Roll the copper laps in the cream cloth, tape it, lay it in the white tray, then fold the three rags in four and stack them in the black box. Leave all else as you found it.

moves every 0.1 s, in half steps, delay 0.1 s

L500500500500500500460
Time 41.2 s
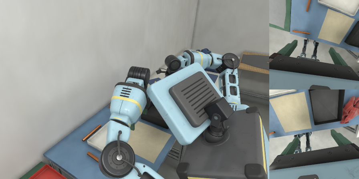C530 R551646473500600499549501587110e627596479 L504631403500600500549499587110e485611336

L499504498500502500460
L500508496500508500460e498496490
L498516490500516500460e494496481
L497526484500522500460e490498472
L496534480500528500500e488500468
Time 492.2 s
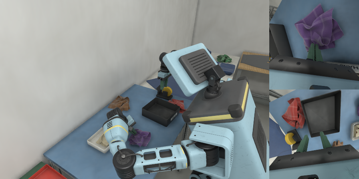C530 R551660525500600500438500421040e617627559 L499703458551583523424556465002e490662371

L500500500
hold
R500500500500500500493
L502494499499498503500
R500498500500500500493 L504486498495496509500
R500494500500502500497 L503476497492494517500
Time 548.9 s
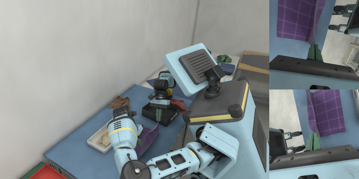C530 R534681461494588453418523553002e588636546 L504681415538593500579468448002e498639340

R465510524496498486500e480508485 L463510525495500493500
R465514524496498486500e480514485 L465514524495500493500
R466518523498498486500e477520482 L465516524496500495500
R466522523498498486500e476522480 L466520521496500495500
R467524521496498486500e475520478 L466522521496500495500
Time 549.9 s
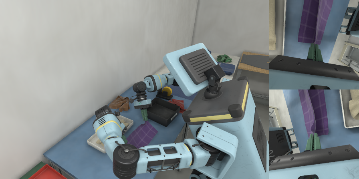C530 R516691473519584449425546548002e576646535 L485691427547588494575456451002e490643360

R485528511501498493500 L483528512499500498500
R490526507500498496500 L489524509
R492522506500498496500 L492522506499500498500e498504512
R493520505500500496500 L493520505
R493520505500500496500 L492518506
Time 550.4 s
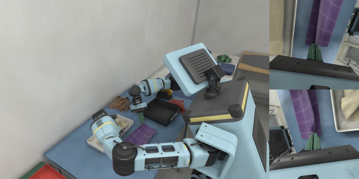C530 R512699475525583450427550547002e572651529 L481699430549587493574454451002e489646365

R493518505500498496500 L493516505
R494514502 L494512502
R496508502499500498500 L496508502
L498504501497500499500
L500502500
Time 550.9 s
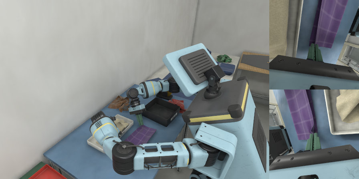C530 R511703476528582450429553546002e570653526 L479703431549587493574454451002e489647367

hold
hold
R502502499 L502500499
R504502498 L503500497
R506502498e502492504 L505502496
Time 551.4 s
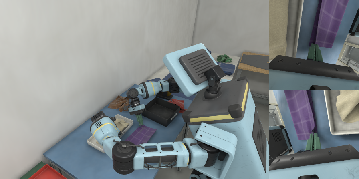C530 R511703476528582450429553546002e570654526 L480703431550586492574453452002e489647368

R505500496 L505502496
hold
hold
hold
R501500502500500500511 L500498500502500499511
R499496503 L498494501
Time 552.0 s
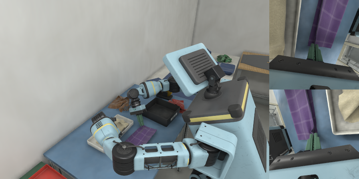C530 R512703476528582450429553546002e570653526 L480703430550586492574453452002e489647367

R498490505 L494490501
R495486509 L490484502
R494484511 L490482502
R493482509 L490482502
R495482509 L490482502
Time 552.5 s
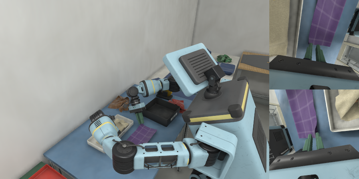C530 R511700478528582450429553546013e570651526 L478700431550586493574453451013e489646367

R495486509 L492486501
L496492500
hold
L500500500
hold
R500500500502498499540 L500500500500500500519
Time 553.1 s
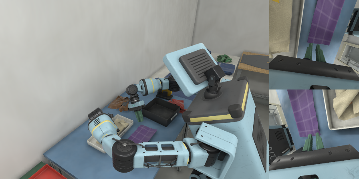C530 R510698479528582450429553546013e569650526 L477697431550586493574453451013e489645368

R500498496503496501540 L499496498501498502500
R499494492504490505540 L498492496505498502500
R499490487508482508530 L498486494510498502500
R497486484511474510500 L497482493512496503500
R498484479512470512500 L495480489514496503500
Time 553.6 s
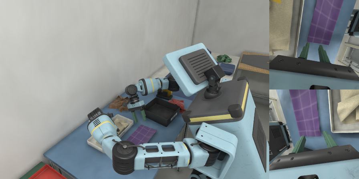C530 R510696477530585457422548541062e568648523 L477695430548587498575457450032e489645365

R498484479513470514500 L495478489516496502500
R498484479514468513500 L496476491517496504500e506492465
R498484479514468513500e489468470 L496476491515496504500e508488462
R498484479514468513500 L495478489515496504500
R495482478513468514500 L495478489517496504500
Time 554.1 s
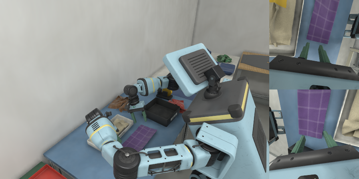C530 R509691471529593477408533520062e565642516 L475688427545589512579467448032e491643356

R495488478510468513500 L497482488516496502500
R495490478509468511500 L498480490514496503500
R497498477505466511500 L498482490514496503500
R499504477501464513500 L500486489514498503500
R497508477500466511500 L500488489512500502500
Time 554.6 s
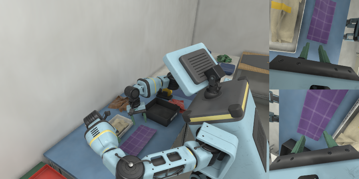C530 R508689465522597492403521492062e563637509 L474683424541587527582478447032e494643346

R496508476499466509500e496494485 L502488490512500502500
R498508475498464510500 L500488489514498503500
R499508477498464512500 L501488487512498503500
R498510475500464511500 L502488488512498502500
R498510475499464509500 L501488491513500501500
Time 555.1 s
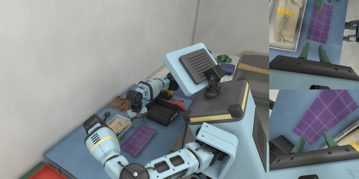C530 R507692459514599498410512459062e562637507 L475680421539585537583486445032e498644339

R496510476498464510500 L500488489513500501500
R496508476498466510500 L502488488512498503500
R498508475499466509500 L502488488512498503500
R498508475499464509500e498496490 L502488488512498502500
R498508475498466510500e497498493 L500488489512498502500
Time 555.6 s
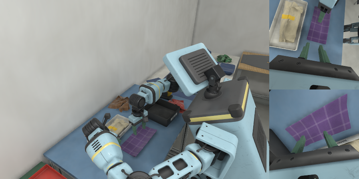C530 R507694452507600500428505431062e561638504 L475677418536580547583494445032e501645332

R497508477498470510500e500510500 L500490489512500502500
R497506484499476507500e497522499 L501492493510500502500
R498504490500484504500e497516497 L500494496
Re501508502 L501498497502500499500
hold
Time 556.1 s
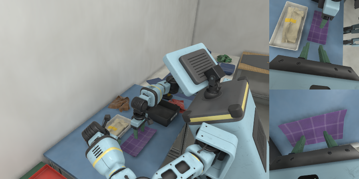C530 R506696447500600500445500416062e560641503 L475675416535577553584500445032e504646328

hold
R500500500
R500500500
R500508500
R498520501
R496530502
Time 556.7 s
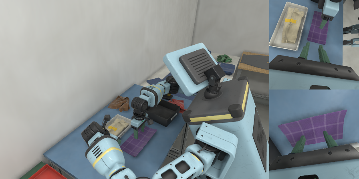C530 R506696447500600500445500416062e560641503 L475674416535577554584500445032e505646327

R496536502
R498532501
R498522501
R500516500
R500512500
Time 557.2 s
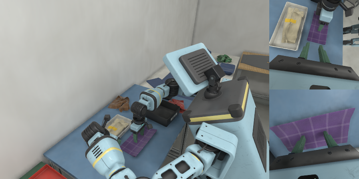C530 R505704448500600500445500416062e560646503 L475674416535577554584500445032e505646327

R500510500
R500506500
R500504500
hold
hold
R500502500
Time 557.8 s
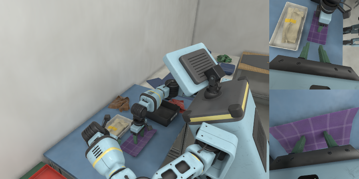C530 R505707448500600500445500416062e560647503 L475674416535577554584500445032e505646327

R500504500
R500506500
R500508500
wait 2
R500508500500500500496
hold
R500508500498500501496
R500508500498500501496
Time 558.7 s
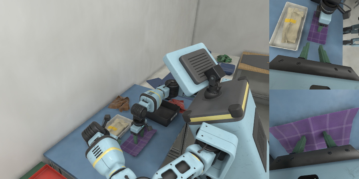C530 R506707448500600501445501416057e560647502 L475674416535577554584500445032e505646327

R500508500500500500496
R500508500500500500496
R499508498498500501496
R500506500498500501496
R500508500498500501496
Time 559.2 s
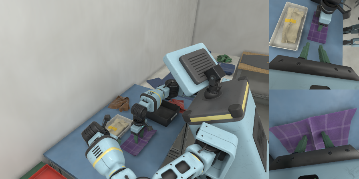C530 R506707448500600501445501416048e560647503 L475674416535577554584500445032e505646327

R499508498500500500496
R499508498500500500496
R499508498498500501496
R500506500497500499496
hold
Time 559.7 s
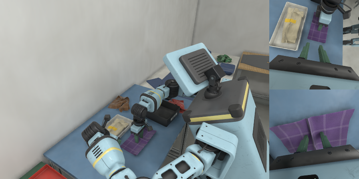C530 R506707448500600501445501417039e560647503 L475674416535577554584500445032e505646327

R500508500500500500497
hold
hold
R498508501498500501495
hold
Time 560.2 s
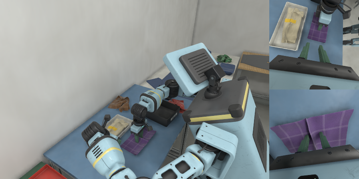C530 R506707448500600501445501417031e560647503 L475674416535577554584500445032e505646327

R500508500500500500495
hold
R499508498500498500495
hold
R500508500498500501495
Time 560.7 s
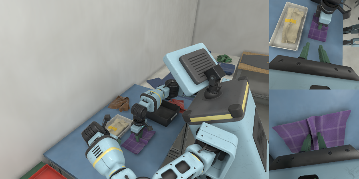C530 R506707448500600501445501416022e560647503 L475674416535577554584500445032e505646327

hold
R499508498499500498495
hold
R499508498498500501496
hold
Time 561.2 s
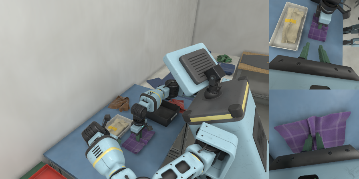C530 R506707448501600501445501416013e560648502 L475674416535577554584500445032e505646327

R499508498500500500496
hold
R499508498500500500496
hold
R500506500
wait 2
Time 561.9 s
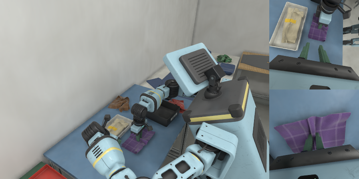C530 R506707448500600501445501416012e560648503 L475674416535577554584500445032e505646327

hold
hold
hold
hold
hold
hold
R499504498
hold
hold
hold
hold
hold
hold
R500504500498500501490
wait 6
R500502500
hold
hold
R498500501
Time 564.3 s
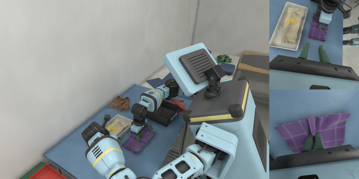C530 R506706448500600500445500416010e560648503 L475674416535577554584500445032e505646327

R498496501
R500488500
R500480500
R500474500e499480498
R500474500e498476496
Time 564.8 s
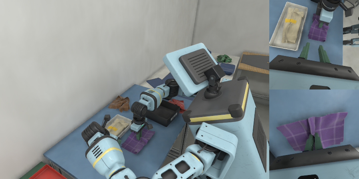C530 R506703448500600500445500416007e560646503 L475674416535577554584500445032e505646327

R500474500e499486498
R500472500e499488498
R500468500e502480499
R500464500
R501462502
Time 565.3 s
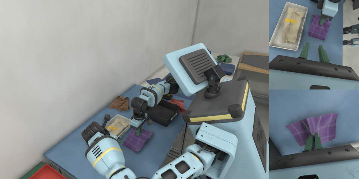C530 R505695448500600500445500416007e560641503 L475674416535577554584500445032e504646327

R501460502e503490501
R501458502e500504500
R502460504e500504500
R505462507e502496504
R507458510e502484506
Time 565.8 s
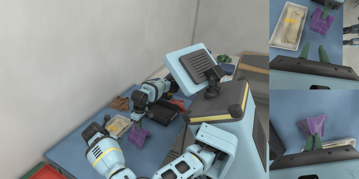C530 R506684448500600500445500416007e560639503 L475674416535577554584500445032e504646327

R512462517e506480515 Le501494497
R514464522
R517470525500502500500
R519472529
R523478534500502500500
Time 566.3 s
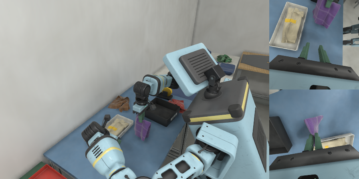C530 R510674454500600500444500417007e563635508 L475674416535577554584500445032e505645327

R528488540499504498500
R530494544499504498500
R530496544
R531498546500504500500e528494549
R531500546e532486549
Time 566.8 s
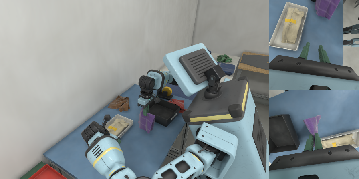C530 R517672465500600500442500419007e568635520 L475674416535577554584500445032e505645327

R530498544500502500500e535478546
R528498540500502500500e529484537
R522498530
R512500519499502498500
R506500508
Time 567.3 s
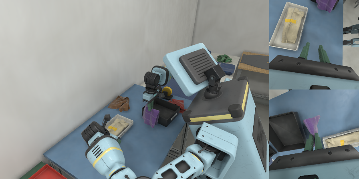C530 R524671476500600500440500420007e576631532 L475674416535577554584500445032e505645327

hold
hold
R500500500
hold
hold
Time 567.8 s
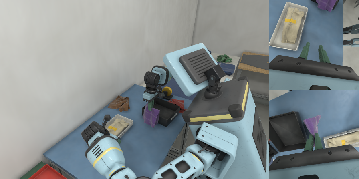C530 R524671476500600500440500420007e576632532 L475674416535577554584500445032e505645327

hold
hold
hold
hold
hold
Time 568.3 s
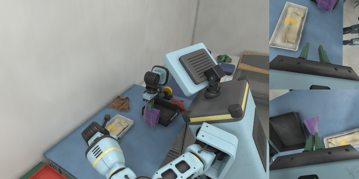C530 R524671476500600500440500420007e576632532 L475674416535577554584500445032e505645327

hold
hold
hold
R504502505501500502500
R507502512
R513504520496502502500
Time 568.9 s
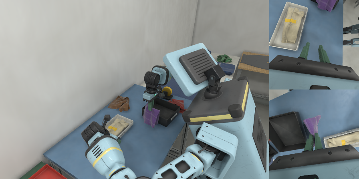C530 R525671477500600500440500420007e577632533 L475674416535577554584500445032e505645327

R518506527
R523508534497500503500
R524508535495500504500
R524508535e538510538
R524508535496502502500e539506535
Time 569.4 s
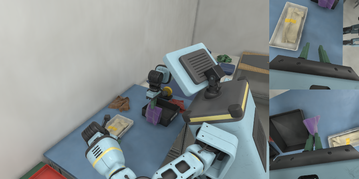C530 R530673484497600496439496421007e584635541 L475674416535577554584500445032e505645327

R523508534495502504500
R523510534495502504500
R522512532495500504500
R522514530493500505500
R520514526492502508500
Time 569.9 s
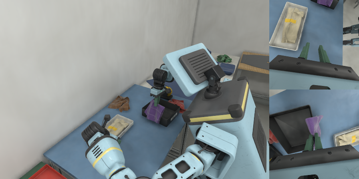C530 R536676494494600492438490422007e594638551 L475674416535577554584500445032e505645327

R520516526491502508500
R520518526490502507500
R520518526490502507500
R519516524492500508500
R518516523492500508500
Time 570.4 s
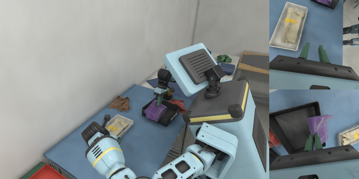C530 R541680501487598483438479424007e607645558 L475674416535577554584500445032e505645327

R516516521492500508500e549512518
R515516520492500506500
R514516518492500506500
R514516518492500508500
R514516518492500508500
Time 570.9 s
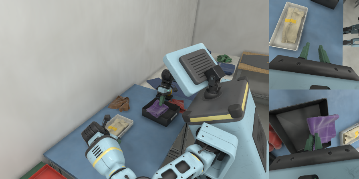C530 R545685507481595476440469426007e619649563 L475674416535577554584500445032e505645327

R513518516492500506500
R513520514493500505500
R510522513495500504500
R510522513497500503500
R510524513497500503500
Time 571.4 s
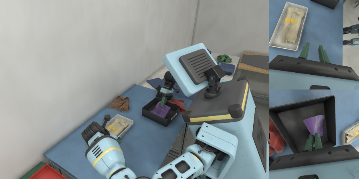C530 R549690511475592470442461429007e629654565 L475674416535577554584500445032e505645327

R510522513
R509522511498500501500
R508522509498500501500
R508522509
R508520508
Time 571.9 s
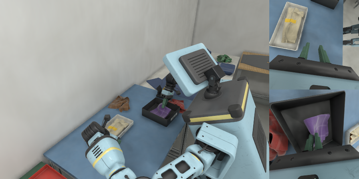C530 R551696514474591468443458429007e636657565 L475674416535577554584500445032e505645327

R506518508
R506518508
R506518508
R504514505
R502508504
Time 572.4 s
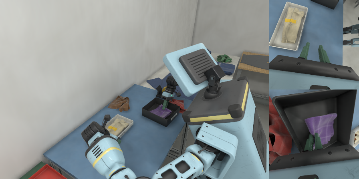C530 R553701516474591467443458429007e639659565 L475674416535577554584500445032e505645327

R501504502
hold
hold
hold
R501496502500500500512
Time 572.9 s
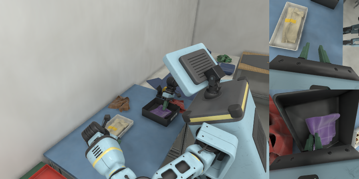C530 R554703517474591467443458430007e639659565 L475674416535577554584500445032e505645327

R501494502
R504488505
R505482507
R507480506
R507480506
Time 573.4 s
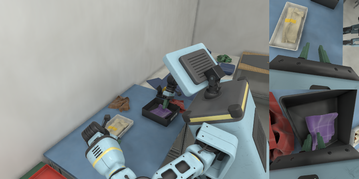C530 R554699518474591467443458430019e640658565 L475674416535577554584500445032e505645327

R506480508
R506480508
R505482507e507486501
R504484505
hold
